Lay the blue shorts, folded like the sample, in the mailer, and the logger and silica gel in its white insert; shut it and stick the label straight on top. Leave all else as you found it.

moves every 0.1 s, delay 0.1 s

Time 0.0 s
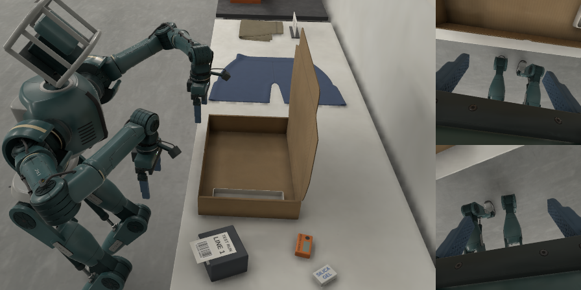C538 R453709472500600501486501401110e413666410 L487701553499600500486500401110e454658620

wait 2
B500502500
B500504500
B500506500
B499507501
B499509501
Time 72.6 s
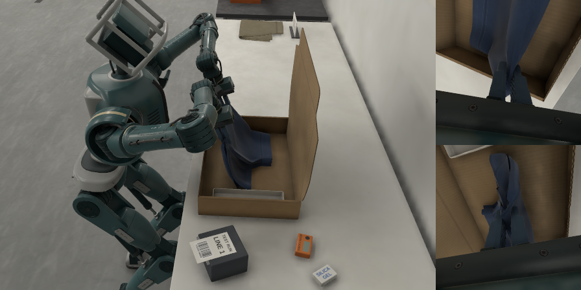C538 R509716531536593498407536505009e489652458 L511717579536593498407536504008e488661655

R491505500500500502500 L491505501
R492505500500500502500 L492505500500500502500
R493507500500500502500 L493507500
R494509500 L494508500500500501500
R494509501500500501500 L495509500500500501500
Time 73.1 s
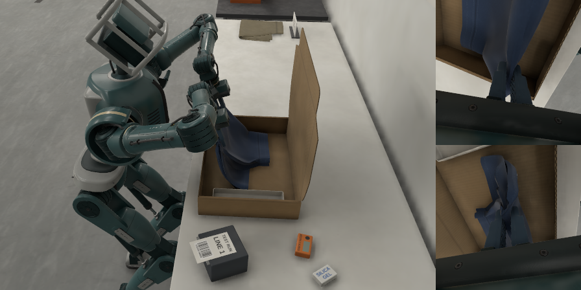C538 R504720531532595498405532505009e489652458 L506720579532595498406532504008e488662656

R495508501 L495509500
R497509500500500501500 L497509500500500501500
R498509500 L498509500
R499510500 L499509500
R500510500 L500510500e501500499
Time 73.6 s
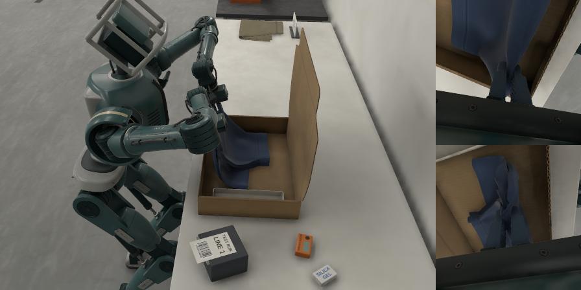C538 R502725531531595498405531505009e491655459 L504725580531595498405531504008e489665655

R501510500 L502511500e502502498
R502511500500500499500 L502510500500500499500
R502511499 L502510500
R502509500 L502510500500500499500
R502507500500500499500 L502508500
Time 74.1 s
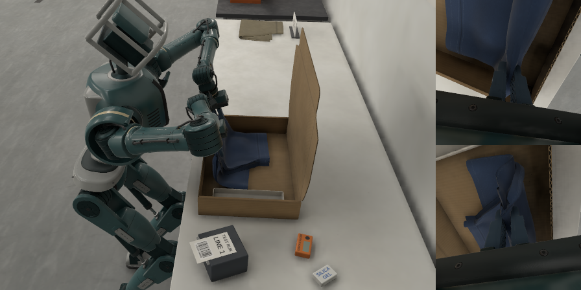C538 R503731531532595498405532505009e493658460 L505731580532595498405532504008e491667655

R502506500 L502505500
L501502500500500499500
hold
L500500500
hold
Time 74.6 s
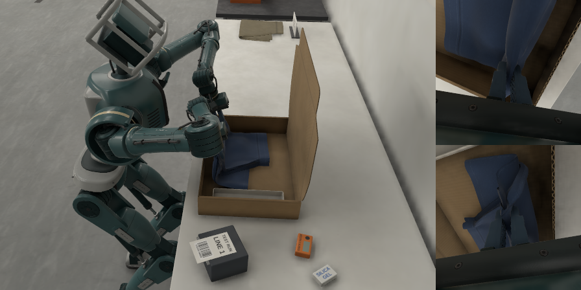C538 R503733531532595498406532505009e494659461 L506733579533594498406533505008e491668655

hold
R499502500500500502500 L498502500500500502500
R497504500501500505500 L496504500500500505500
R495506500501500507500 L495506500500500507500
R494507500500500508500 L495507500500500508500
R494509500500500508500 L494508500500500509500
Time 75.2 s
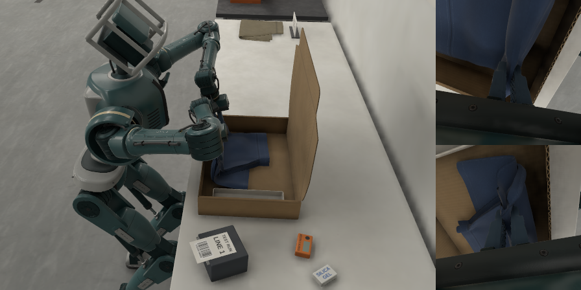C538 R502734531525597499403525505009e494661460 L504735579525597499403525505008e491669655

R494509500501500509500 L494509500501500509500
R494509500501500508500 L495509500501500508500
R496509500500500507500 L496509501500500507500
R498509500500500506500 L497510501500500506500
R498510500500500505500e501504500 L498510501500500505500
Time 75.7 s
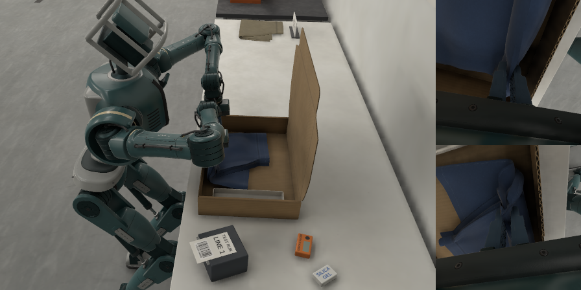C538 R499739531510599500401510505009e495665459 L502740580511599499401511505008e492672654

R499510499500500505500 L499510500500500505500
R499510500500500505500 L499509500500500505500
R499509500500500504500 L499509500501500504500e503501498
R499509500500500503500 L499509500501500503500
R499507500500500502500 L500507500500500502500
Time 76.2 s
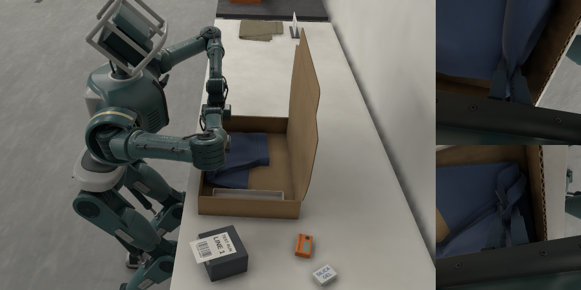C538 R498744531502600500400502505009e496669459 L501745580502600500400502505008e494675654

R500505500 L500506500500500502500
R501504499 L501504500
R502503499500500500500 L502503500500500499500
R504502500500500498500 L504503501500500497500
R506502500500500497500 L506503501500500497500
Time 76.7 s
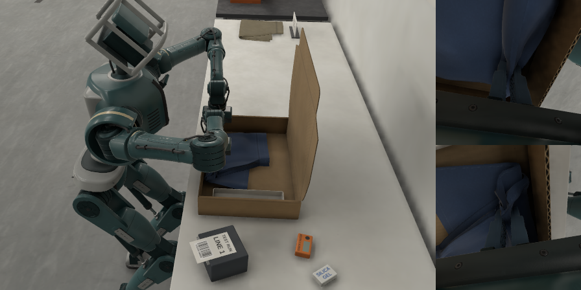C538 R499746531501600500400501505009e496670459 L501746579501600499400501505008e494675653

R507502499499500496500 L508503501500500496500
R509502499499500495500 L509503500500500495500
R510502499500500495500 L510503500500500495500
R511502499500500494500 L511503500500500494500
R512502499499501494500 L512502500500500493500
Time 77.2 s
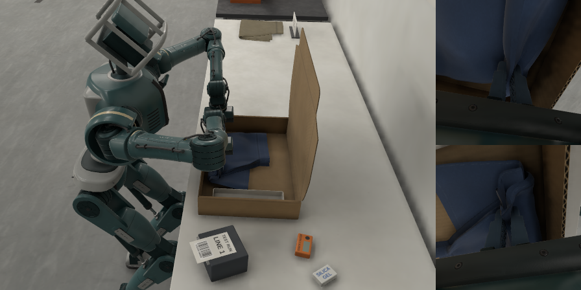C538 R503746531509600500401509504009e496670460 L505747579509600499401509505008e494676653

R512501499499501494500 L512502500500500494500
R512501499500500494500 L512502500500499494500
R510502499500500494500 L511503500500499494500
R509502499499500495500 L509503500500500494500
R507501499499500496500 L507502501500500495500
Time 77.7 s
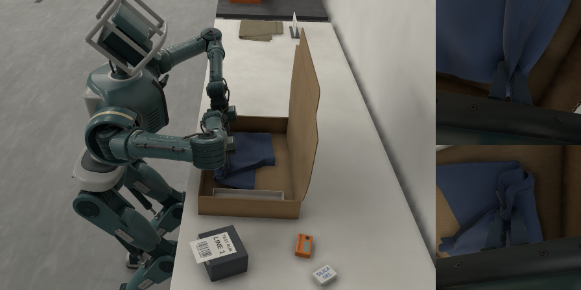C538 R508747531520598500402520505009e496669460 L510747579519598498402519505008e494676653

R505501499 L505502501
hold
hold
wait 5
R505502499500500499500 L505503501501500499500
R508502499 L508503501
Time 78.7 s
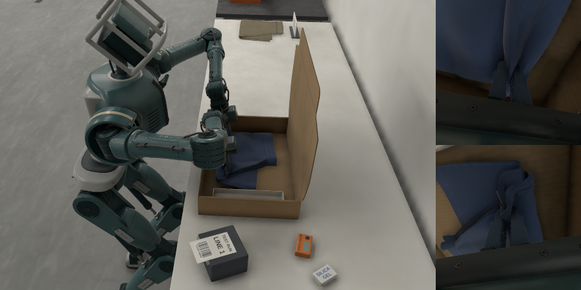C538 R509747531522598499403522505009e496669460 L512747579522598498403522505008e494676653

R510501499 L510502500
R511501499499501499500 L511502500500500498500
R511501499499500498500 L512502500
R511501499 L512502501e501498498
R511501498500500498500 L511502501500499498500
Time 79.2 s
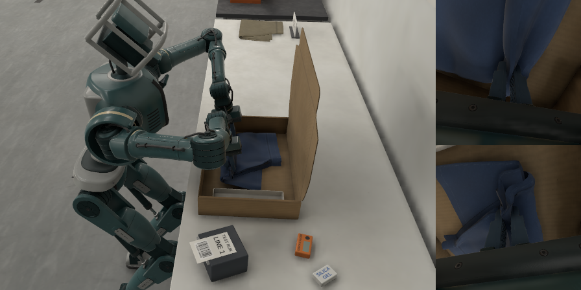C538 R514746531524597499403524504009e496669461 L516747579523597498403523505008e495676653

R510501498 L510502500
R507501499 L508502500501500498500
R505501500499501499500 L506501501
R502499500 L503500501500500498500
R500497499500500498500 L500498501
